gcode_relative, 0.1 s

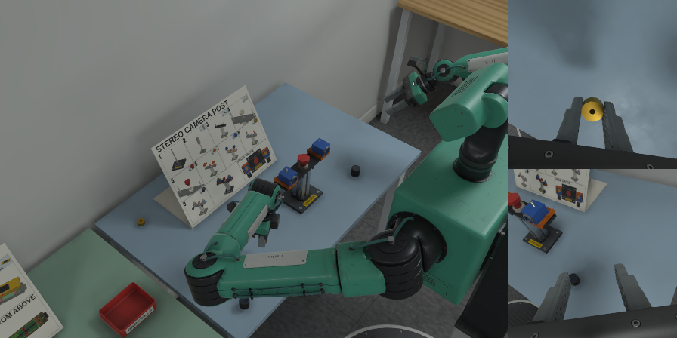R 472 -445 258, 59 46 -67, 61 -79 0, 54. L 517 139 72, 0 0 -100, 47 -88 0, 24. Base. Camera -154 943 1444, 46 -53 -71, -75 -66 0

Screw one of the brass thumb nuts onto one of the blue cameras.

T2 G91 G1 X-4.3 Y-12.4 Z17.4 A0.0 B-0.1 C2.9 S0.0
